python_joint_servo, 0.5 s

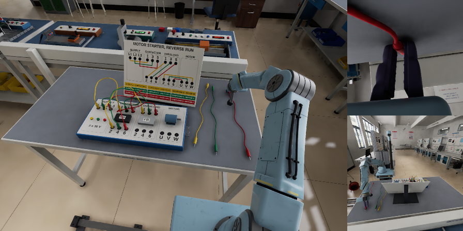R joints 15 64 24 71 -46 19 14, 807 -25 817, 56 7 -82, -12 99 0, 11. Torso joints 495. Base. Head 8 50. Camera 16 195 1479, 64 9 -77, 14 -99 0
arm.servo_j([0.270, 1.114, 0.411, 1.240, -0.802, 0.334, 0.244])
arm.gripper.move(0.011)
torso.move(0.495)
base.move(0.000, 0.000, 0.000)
head.move(0.140, 0.871)

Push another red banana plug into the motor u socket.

arm.servo_j([0.306, 1.023, 0.450, 1.327, -0.795, 0.375, 0.199])
arm.gripper.move(0.000)
